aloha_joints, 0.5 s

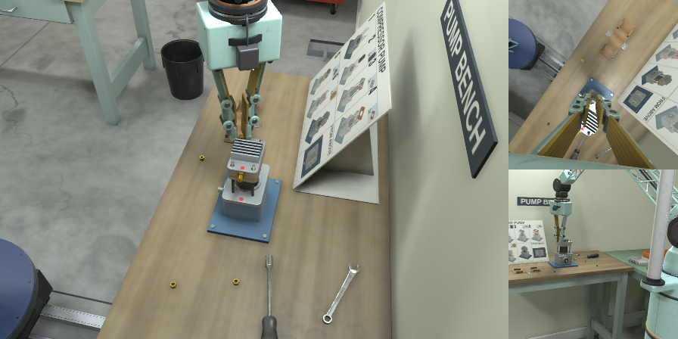R joints -14 47 86 0 48 75, 886 215 186, 0 0 -100, 87 49 0, 15. Torso joints 164. Base. Camera 1027 -374 725, -12 67 -74, 98 20 2
[-0.247, 0.812, 1.494, -0.003, 0.831, 1.313, 0.08, 0.164, 0.000, 0.000, 0.000]

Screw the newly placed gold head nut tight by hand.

[-0.248, 0.817, 1.481, -0.005, 0.839, 1.717, 0.04, 0.164, 0.000, 0.000, 0.000]
